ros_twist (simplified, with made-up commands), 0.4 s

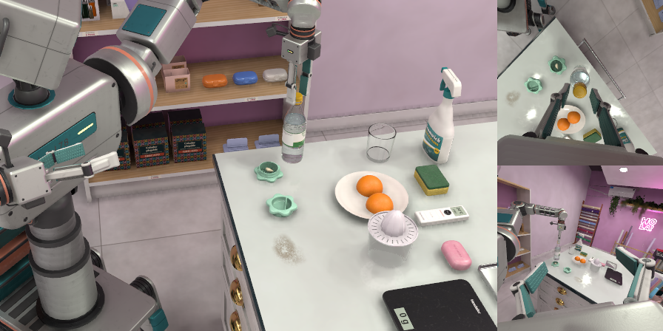R 376 -118 447, 33 94 -7, 87 -27 42, 144. L 423 578 227, 0 0 -100, 10 99 0, 47. Camera 1121 -798 1216, -41 66 -63, 84 54 2

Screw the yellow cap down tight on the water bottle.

right_twist: {linear: {x: 0.000, y: 0.000, z: 0.000}, angular: {x: 0.00, y: 0.00, z: 0.00}}
right_gripper: {position: 0.144}
left_twist: {linear: {x: -0.001, y: -0.001, z: -0.001}, angular: {x: 0.00, y: 0.00, z: 0.02}}
left_gripper: {position: 0.048}
